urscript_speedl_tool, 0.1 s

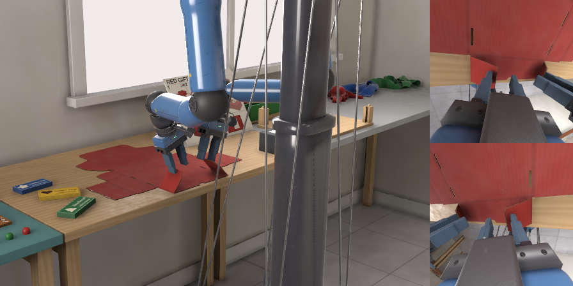R -25 606 1963, -23 94 -24, 65 33 68, 40. L -113 606 1874, 23 94 24, 65 -33 68, 40. Base. Camera 675, 0 27 96, 100 -1 0

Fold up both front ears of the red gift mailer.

speedl(in_tool([0.004, 0.003, 0.085, 0.00, 0.00, 0.00]), a=5) # right
rq_move(146) # right
speedl(in_tool([0.000, -0.007, 0.086, 0.00, 0.00, 0.00]), a=5) # left
rq_move(147) # left
set_base([0.000, 0.000, 0.00])
